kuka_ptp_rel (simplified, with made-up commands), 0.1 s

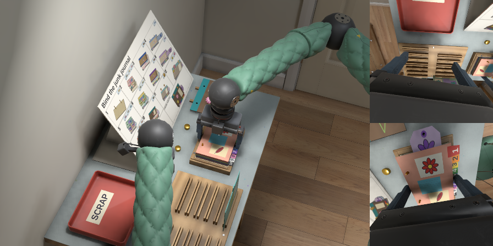R joints 91 41 -83 114 -87 96 -27, 691 -101 43, 0 0 -100, -98 -18 0, 110. L joints 97 47 -78 107 99 -105 62, 730 207 164, 0 0 -100, 0 -100 0, 110. Torso joints 449. Base. Camera 276 971 1524, 28 -56 -78, -88 -48 3

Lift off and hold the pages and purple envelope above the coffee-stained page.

; hold
